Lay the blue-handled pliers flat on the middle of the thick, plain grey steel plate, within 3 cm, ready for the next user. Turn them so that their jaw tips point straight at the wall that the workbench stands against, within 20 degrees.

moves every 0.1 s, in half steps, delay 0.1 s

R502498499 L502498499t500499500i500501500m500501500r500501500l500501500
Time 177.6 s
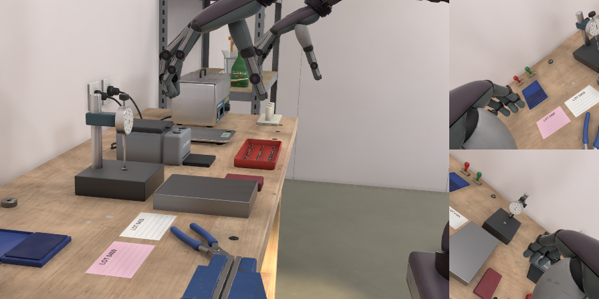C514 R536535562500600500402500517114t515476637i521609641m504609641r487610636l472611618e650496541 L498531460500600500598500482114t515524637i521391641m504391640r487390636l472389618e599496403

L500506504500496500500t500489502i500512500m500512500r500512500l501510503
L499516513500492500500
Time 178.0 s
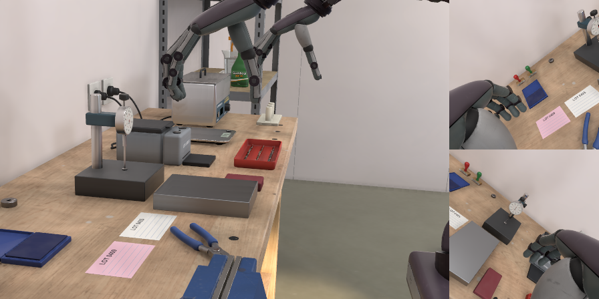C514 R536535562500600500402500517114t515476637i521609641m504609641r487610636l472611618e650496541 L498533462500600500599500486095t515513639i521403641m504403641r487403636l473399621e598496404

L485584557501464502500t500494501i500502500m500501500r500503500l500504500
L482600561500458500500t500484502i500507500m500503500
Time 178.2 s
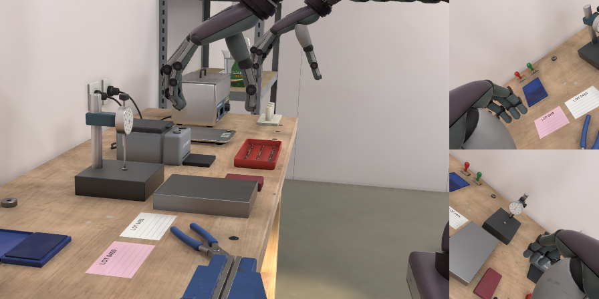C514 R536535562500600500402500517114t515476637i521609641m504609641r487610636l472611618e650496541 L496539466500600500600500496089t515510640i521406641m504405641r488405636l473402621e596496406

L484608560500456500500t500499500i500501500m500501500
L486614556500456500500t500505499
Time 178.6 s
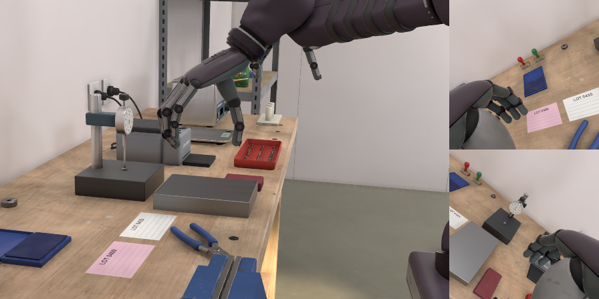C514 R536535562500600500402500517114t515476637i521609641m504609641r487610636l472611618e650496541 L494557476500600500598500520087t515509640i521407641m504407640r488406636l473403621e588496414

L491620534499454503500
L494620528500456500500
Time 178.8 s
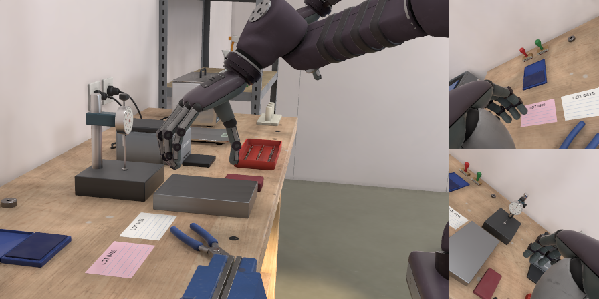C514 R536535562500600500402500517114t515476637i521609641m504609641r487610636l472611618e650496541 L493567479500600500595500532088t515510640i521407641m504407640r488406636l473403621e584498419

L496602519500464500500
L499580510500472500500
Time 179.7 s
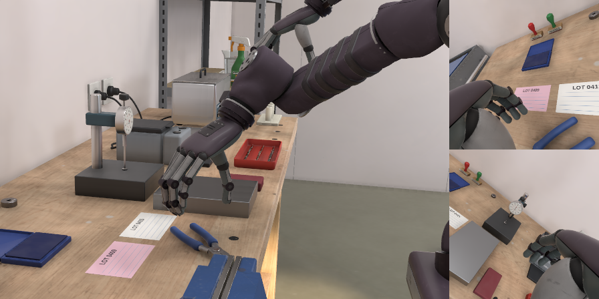C514 R536535562500600500402500517114t515476637i521609641m504609641r487610636l472611618e650496541 L492582481500600500587500550088t515510640i521407641m504407640r488406636l473403621e578500427

hold
hold
L503496498
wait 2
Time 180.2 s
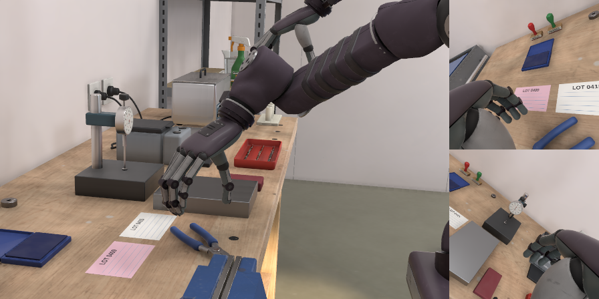C514 R536535562500600500402500517114t515476637i521609641m504609641r487610636l472611618e650496541 L492582481500600500587500550088t515510640i521407641m504407640r488406636l473403621e578500427

hold
L503502498t500499500i500501500m500501500r500501500
L503514498t500495500i500505500m500505500r500505500l500504500
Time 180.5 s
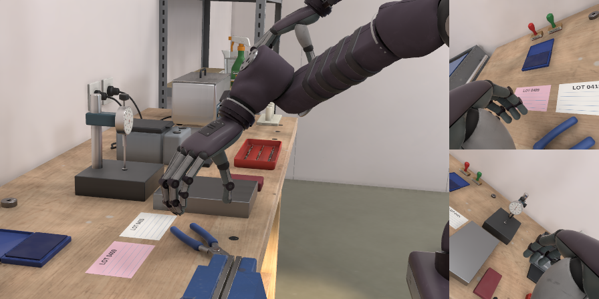C514 R536535562500600500402500517114t515476637i521609641m504609641r487610636l472611618e650496541 L492582481500600500587500550088t515510640i521407641m504407640r488406636l473403621e578500427

L503530498
L502556499t500496500i500505500m500505500r500505500l500504500
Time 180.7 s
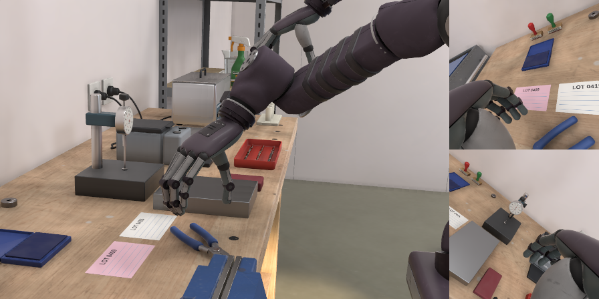C514 R536535562500600500402500517114t515476637i521609641m504609641r487610636l472611618e650496541 L492583481500600500587500550081t515506640i521410641m504410641r488409636l473406621e578500427

L502578499t500497500i500502500m500501500r500504500l500504500
L502582499t500484500i500508499m500504499
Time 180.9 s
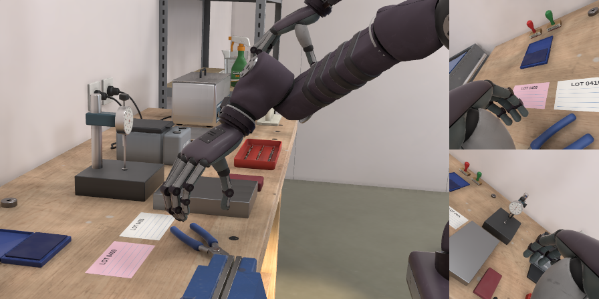C514 R536535562500600500402500517114t515476637i521609641m504609641r487610636l472611618e650496541 L492588481500600500587500550077t515504640i521413641m504412641r488412636l473408621e577501429

L502572499t500494501i500503500m500502500
L503548498t501486500i500509499m500506499
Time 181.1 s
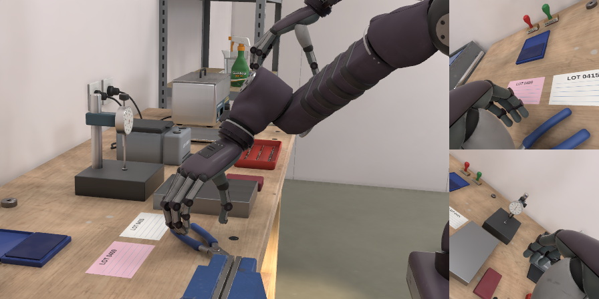C514 R536535563500600500402500517114t515476637i521609641m504609641r487610636l472611618e650496541 L492596481500600500587500550063t515494640i521418640m504415640r488414636l473411621e575502430

L502526499t500507499i500497500m500500501
L502512499
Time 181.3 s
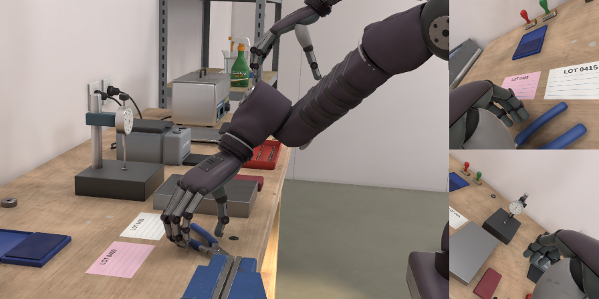C514 R536535562500600500402500517114t515476637i521609641m504609641r487610636l472611618e650496541 L492599481500600500587500550057t516491640i521421640m504417640r488414636l473411621e574502431

Lt499510500
Lt500505500
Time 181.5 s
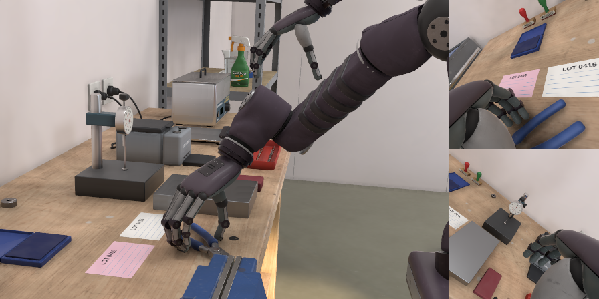C514 R536535562500600500402500517114t515476637i521609641m504609641r487610636l472611618e650496541 L492599482500600500587500550069t515499639i521415640m504416640r488414636l473411621e574502431

Lm500498500
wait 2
Lt500489500i500512500m500511500r500512500l500510500
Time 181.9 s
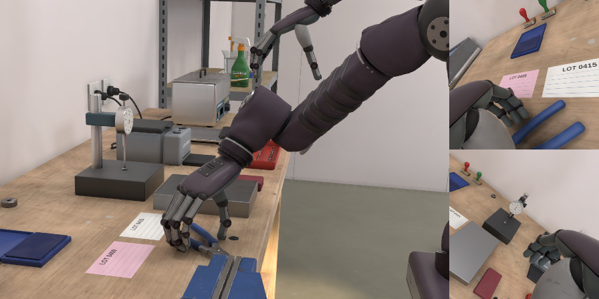C514 R536535562500600500402500517114t515476637i521609641m504609641r487610636l472611618e650496541 L492599482500600500587500550072t515501640i521415640m504415640r488414636l473411621e574503431

hold
L503500498t500490500i500512500m500512500r500512500l500510499
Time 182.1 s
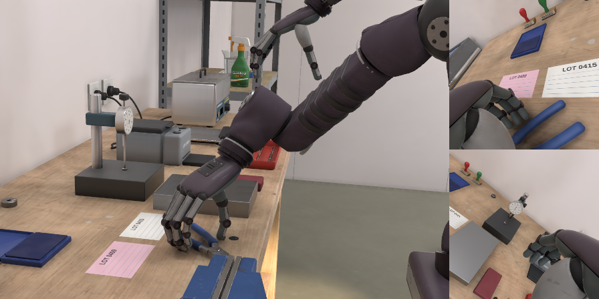C514 R536535562500600500402500517114t515476637i521609641m504609641r487610636l472611618e650496541 L492599482500600501587500550057t515495640i521424640m504424640r488423636l473419621e574502431

Lt500492500i500511500m500512500r500512500l500511500
Lt500493500i500499500m500508500r500512500l500512500
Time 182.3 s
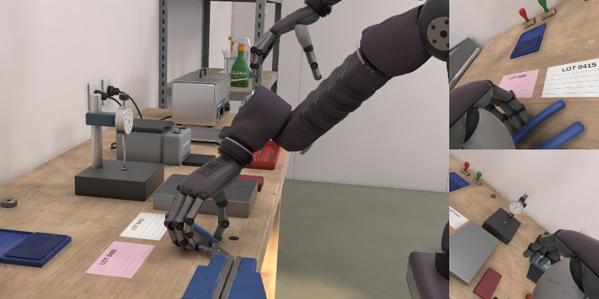C514 R536535562500600500402500517114t515476637i521609641m504609641r487610636l472611618e650496541 L492599481499600501587500550047t515492640i521429641m504430641r488433636l473428621e574502431

Lt500502500i499500500m500500499r500503500l500506500
Lt501489499i500507498m500502498
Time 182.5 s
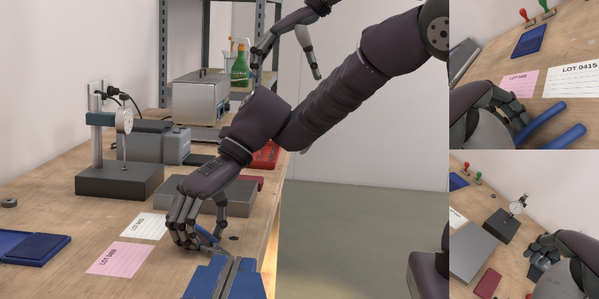C514 R536535562500600500402500517114t515476637i521609641m504609641r487610636l472611618e650496541 L492599481499600500587500550049t515492640i521427640m504430640r487433636l473432621e574502431

Lt502473496i499516496m500507497r500500499
Lt502462492i499520494m500511497r500506498
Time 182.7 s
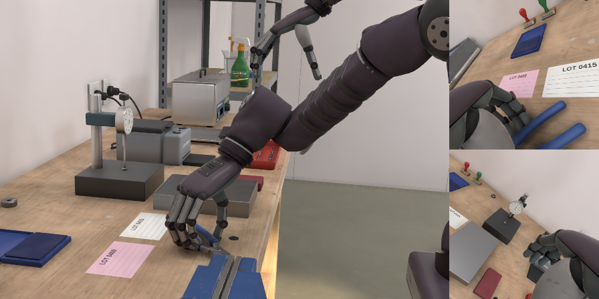C514 R536535562500600500402500517114t515476637i521609641m504609641r487610636l472611618e650496541 L492599482500600501587500550045t515489640i521429640m504430640r487433636l473431621e574502431

Li499520494
L501494497t503461490i499524493m500516496r501506498l500504500
L501480497l500505500
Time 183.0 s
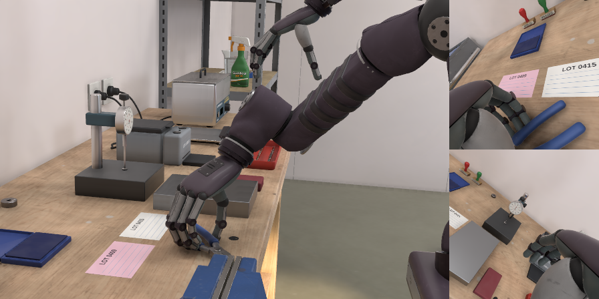C514 R536535562500600500402500517114t515476637i521609641m504609641r487610636l472611618e650496541 L492599482500600500587500549044t515489640i520429640m504431640r487434636l473432621e574502431

L501456497
L502428499t502460489m501514495r500504499
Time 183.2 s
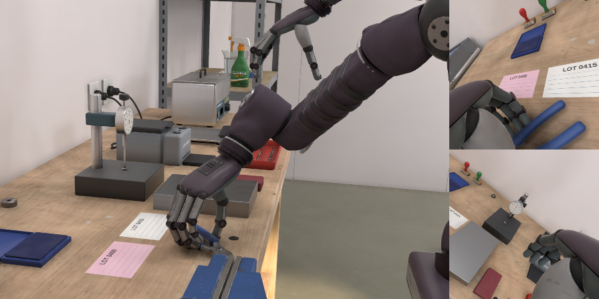C514 R536535563500600500402500517114t515476637i521609641m504609641r487610636l472611618e650496541 L492597481500600500587500550044t517489640i520430640m503432641r488435635l473436621e575502430

L504418500
L502424499
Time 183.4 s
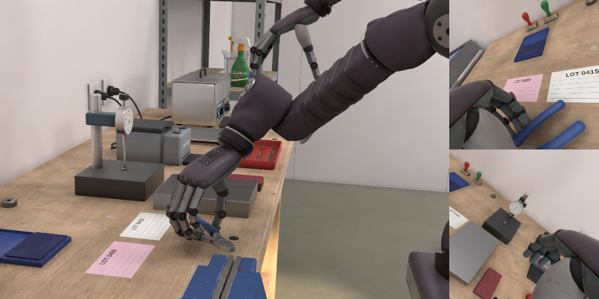C514 R536535562500600500402500517114t515476637i521609641m504609641r487610636l472611618e650496541 L492589481500600501587500550044t517489640i520430641m504432641r487435635l473436621e576501429

L502446499
Lt500460489i500524493
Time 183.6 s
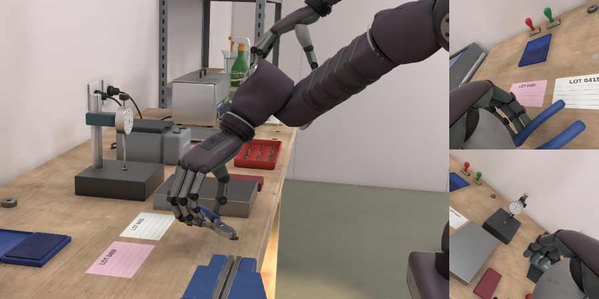C514 R536535562500600500402500517114t515476637i521609641m504609641r487610636l472611618e650496541 L492586481500600500587500550043t517489640i520430641m504432641r487435635l473436621e578500428

hold
hold
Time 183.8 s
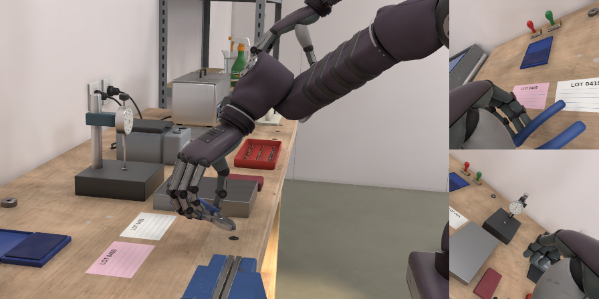C514 R536535562500600500402500517114t515476637i521609641m504609641r487610636l472611618e650496541 L492585481500600500587500550044t516489640i521430641m504432641r487435635l473436621e578500428

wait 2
L502496503500506500500
L504494509500514500500
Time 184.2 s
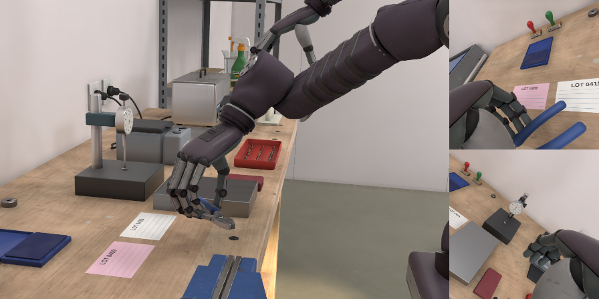C514 R536535562500600500402500517114t515476637i521609641m504609641r487610636l472611618e650496541 L492584481500600500587500550044t516489640i521430641m504432641r487435636l473436621e578500428

L504490521500526500500
L505488530500536500500t499460489
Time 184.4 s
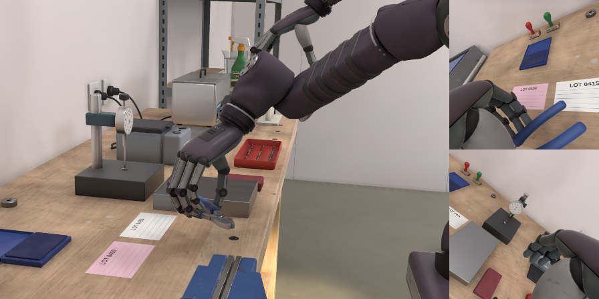C514 R536535562500600500402500517114t515476637i521609641m504609641r487610636l472611618e650496541 L492584482500600500589500546044t516489640i521430641m504432641r487435636l473436621e578500427

L506488539500546500500
L505488542500550500500
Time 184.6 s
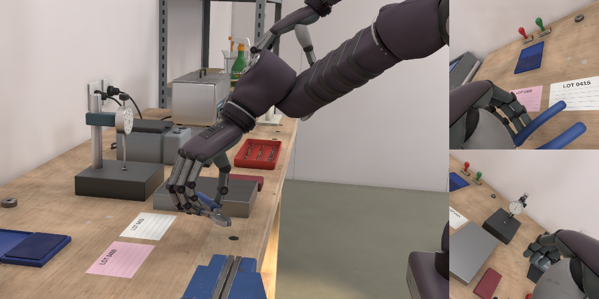C514 R536535562500600500402500517114t515476637i521609641m504609641r487610636l472611618e650496541 L493583486500600500594500534044t515489640i521430641m504431641r487435636l473436621e579500426

L507488543500552500500
L507488543500552500500
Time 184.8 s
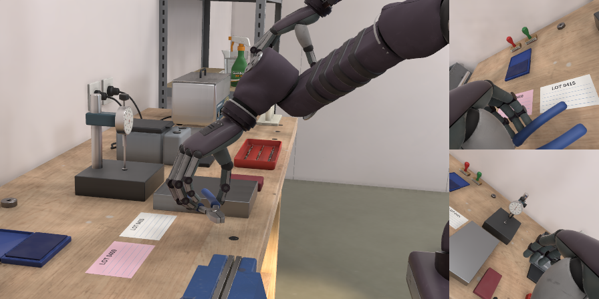C514 R536535562500600500402500517114t515476637i521609641m504609641r487610636l472611618e650496541 L493583489500600500597500523044t514489640i521430641m504431641r487435636l473436621e579500426

L508490545501552502500
L506490546501552502500
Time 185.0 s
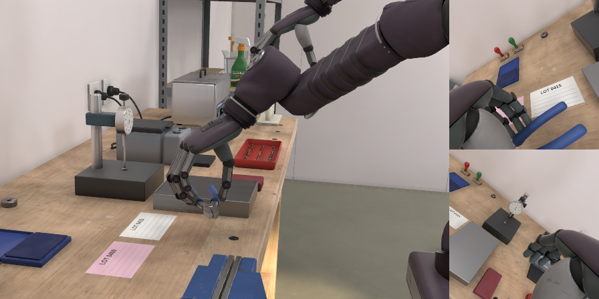C514 R536535562500600500402500517114t515476637i521609641m504609641r487610636l472611618e650496541 L493582493500600500600500505044t514489640i521430641m504431641r487435636l473436621e579500425

L506490546501552502500
L506490546500552500500
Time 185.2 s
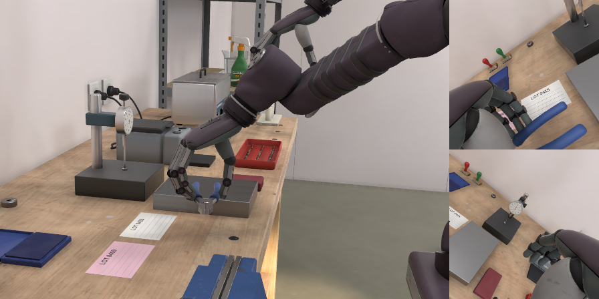C514 R536535562500600500402500517114t515476637i521609641m504609641r487610636l472611618e650496541 L494581497500600500600500491044t514489640i521430641m504431641r487435636l473436621e579500424

L505492544500552500500
L506492546502554499500
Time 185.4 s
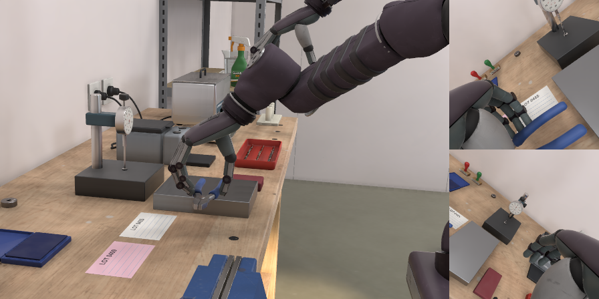C514 R536535562500600500402500517114t515476637i521609641m504609641r487610636l472611618e650496541 L494581501500600499597500476044t514489640i521430641m504431641r487435636l473436621e578500424

L505492544502554499500
L506492546503554501500
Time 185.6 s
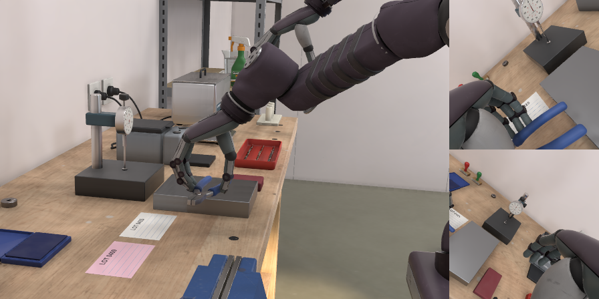C514 R536535562500600500402500517114t515476637i521609641m504609641r487610636l472611618e650496541 L494581504500600499593500462044t514489640i521430641m504431641r487435636l473436621e576501424

L506494546501552502500
L506494546501552502500
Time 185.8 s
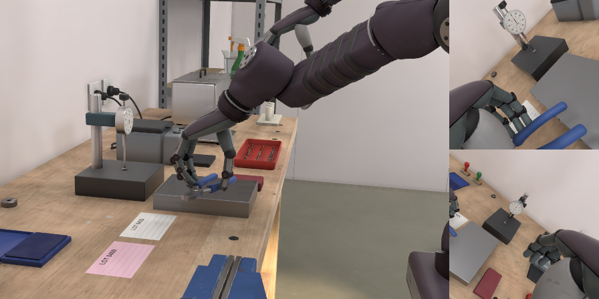C514 R536535562500600500402500517114t515476637i521609641m504609641r487610636l472611618e650496541 L495580507500600500588500452044t514489640i521430641m504431641r487435636l473436621e574502424

L506496546500552500500
L506494546502552499500
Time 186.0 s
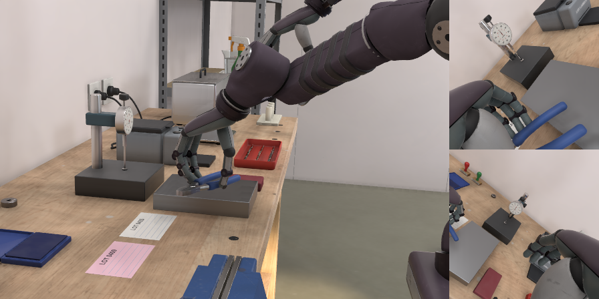C514 R536535563500600500402500517114t515476637i521609641m504609641r487610636l472611618e650496541 L495580511500600500580500440044t514489640i521430641m504431641r487435636l473436621e572503424

L506496546502552499500
L506496546500552500500
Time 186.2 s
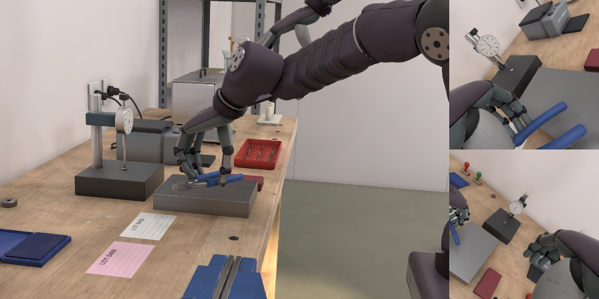C514 R536535563500600500402500517114t515476637i521609641m504609641r487610636l472611618e650496541 L495580515500600500571500429044t514489640i521430641m504431641r487435636l473436621e568505424

L506498546500552500500
L506500546500552500500
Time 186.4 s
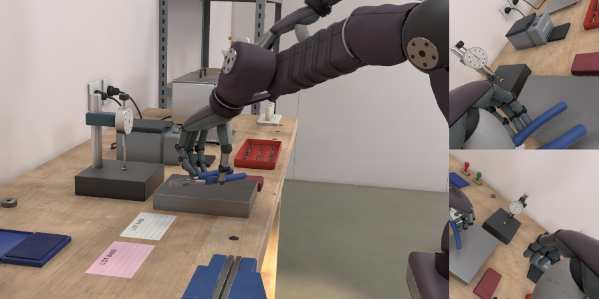C514 R536535562500600500402500517114t515476637i521609641m504609641r487610636l472611618e650496541 L496580519500600499560500420044t514489640i521430641m504431641r487435636l473436621e564508424

L505502544503554501500e436552503
L505504544503554501500e434558509
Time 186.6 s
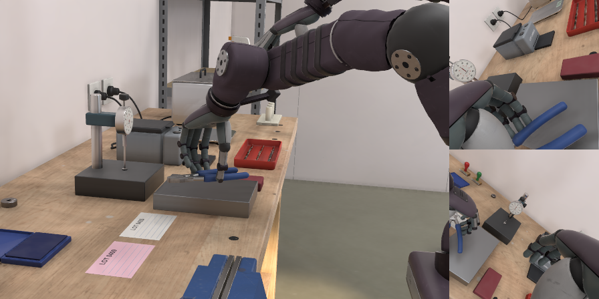C514 R536535563500600500402500517114t515476637i521609641m504609641r487610636l472611618e651496541 L496580523500600499547499412044t514489640i521430641m504431641r487435636l473436621e559512425

L505504544502552499500t502460489i499523492r501504500e436562515
L505506544500552500500
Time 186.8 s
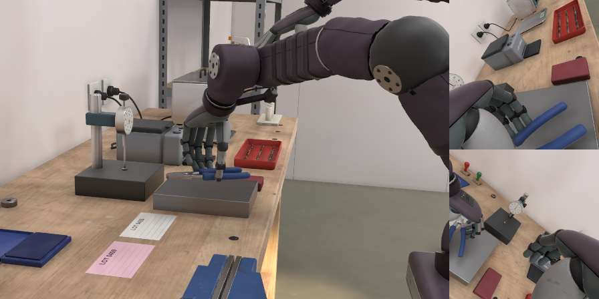C514 R536535563500600500402500517114t515476637i521609641m504609641r487610636l472611618e650496541 L496581526499600500534500406044t514489640i521430641m504431641r487435636l473436621e554517426

L507510543500552500500
L505514542500552500500
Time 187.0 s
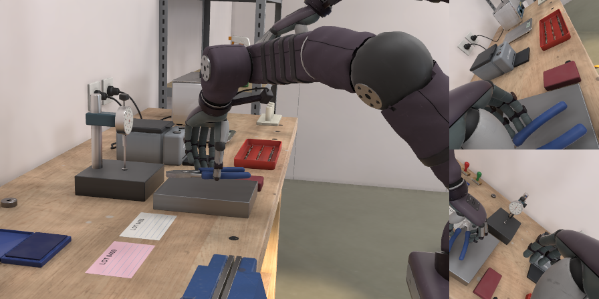C514 R536535563500600500402500517114t515476637i521609641m504609641r487610636l472611618e651496541 L497582531499600499516500401044t514489640i521430641m504431641r488434637l473436621e550521428

L505520537502552499500r500506498
L503528531502550499500
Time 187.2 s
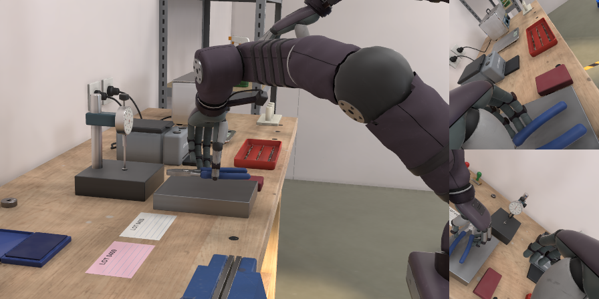C514 R536535563500600500402500517114t515476637i521609641m504609641r487610636l472611618e651496541 L497583534499600500502500400044t514489640i521430641m504431641r488434637l473436621e546527431

L504534521502542499500
L502536511500530500500
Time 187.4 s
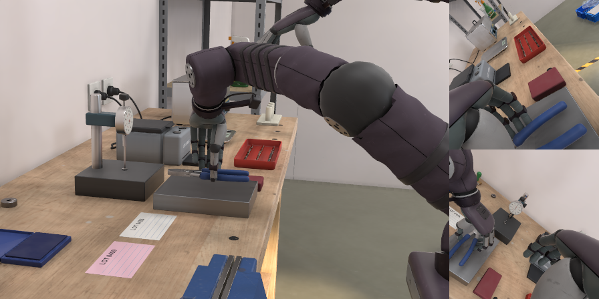C514 R536535563500600500402500517114t515476637i521609641m504609641r487610636l472611618e651496541 L497585536500600500491500400044t514489640i521430641m504431641r487435636l473436621e543532434

L502528503500518500500
L502518499
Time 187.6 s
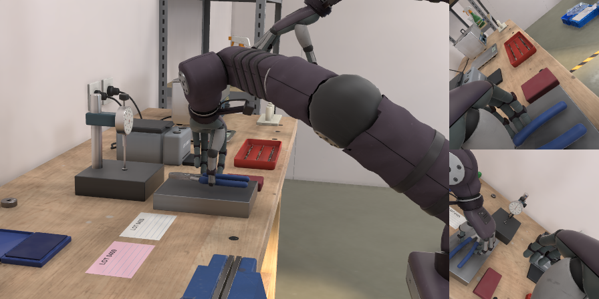C514 R536535563500600500402500517114t515476637i521609641m504609641r487610636l472611618e651496541 L497589537500600500483500401044t514489640i521430641m504431641r487435636l473436621e541534436

hold
hold
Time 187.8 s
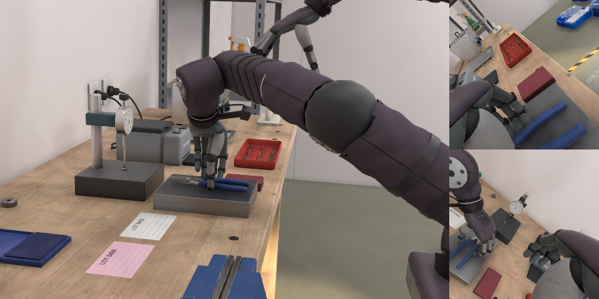C514 R536535563500600500402500517114t515476637i521609641m504609641r487610636l472611618e651496541 L497590537500600500481500402044t515489640i521430641m504431641r487435636l473436621e541535436

hold
Lt502469493i499518494m500511496r501504499
Lt500489499i500506499m500504499r500501500
L502498499t500501500i500499500m500499500r500499500l500499500
L502496499t500503500i500497500m500497500r500497500l500496500
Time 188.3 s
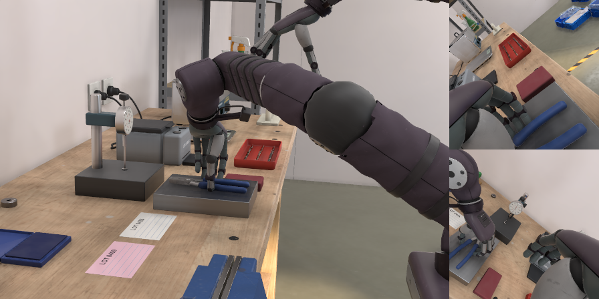C514 R536535563500600500402500517114t515476637i521609641m504609641r487610636l472611618e651496541 L497590537500600500481500402046t515491640i521430641m504431641r487434637l473436621e541535436

L502482496t500504500i500495500m500495500r500495500l500494500
L501462494t500513499i500484499m500484499r500482500l500483501
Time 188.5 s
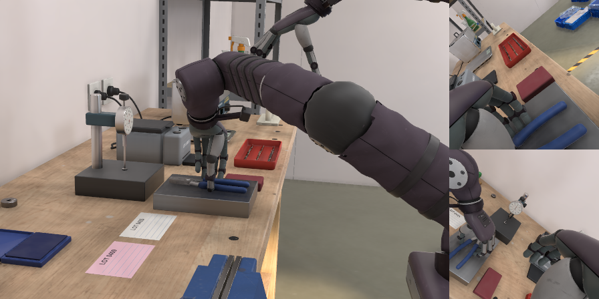C514 R536535563500600500402500517114t515476637i521609641m504609641r487610636l472611618e651496541 L497590537500600500481500402050t515493640i521428641m504429641r487432637l473433621e541535436

L499430484t500510499i500488499m500487499r500483499
L496406472t500504500l500486499
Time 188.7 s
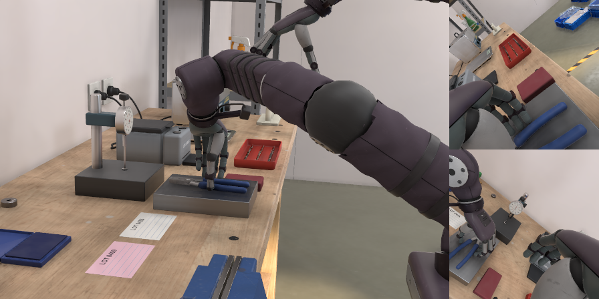C514 R536535563500600500402500517114t515476637i521609641m504609641r487610636l472611618e651496541 L497587537500600500481500402068t515501640i521417641m504419641r487421637l473422622e541534436

L491398446i499500500m500499500
L489402424t500498500i500501500
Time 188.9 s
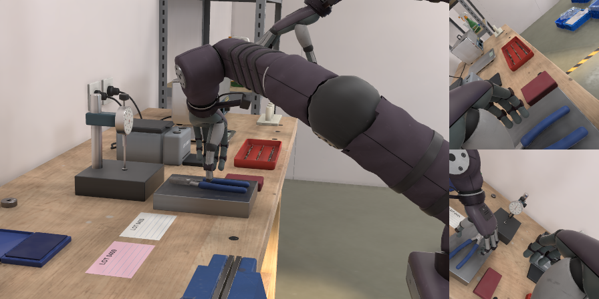C514 R536535563500600500402500517114t515476637i521609641m504609641r487610636l472611618e651496541 L497580535500600500481500402073t515502640i521415640m504415640r487415636l473415621e543531435

L484418405
L484430398l500499500e510476439
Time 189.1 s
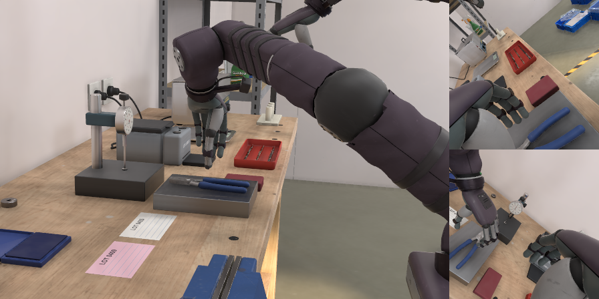C514 R536535563500600500402500517114t515476637i521609641m504609641r487610636l472611618e650496541 L496572529500600500481500402071t515501640i521415640m504415640r487414636l473413620e544528431

L486446412
L489462431
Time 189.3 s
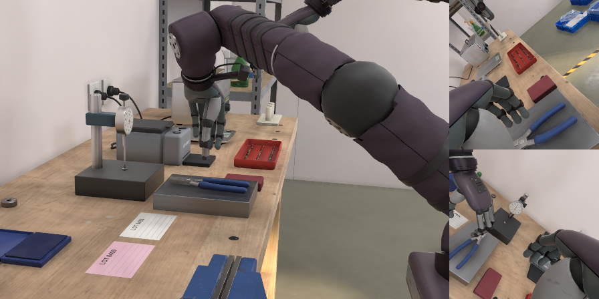C514 R536535562500600500402500517114t515476637i521609641m504609641r487610636l472611618e650496541 L494567521499600500481500402070t515501639i521416640m504415640r487414636l473412620e545526426

L495478458
L498488478
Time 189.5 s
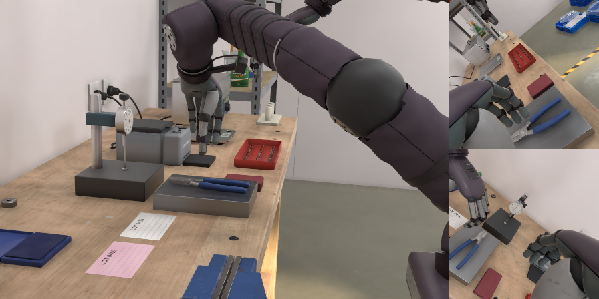C514 R536535562500600500402500517114t515476637i521609641m504609641r487610636l472611618e651496541 L493564515500600500481500402070t515501639i521416640m504415640r487414636l473412621e546526423

hold
hold
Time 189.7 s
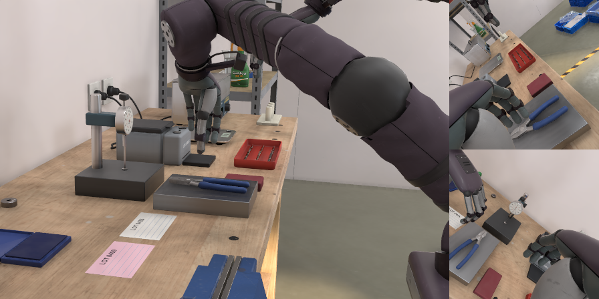C514 R536535562500600500402500517114t515476637i521609641m504609641r487610636l472611618e651496541 L493563514500600500481500402070t515501639i521416640m504415640r487414636l473412621e546526423

hold
hold
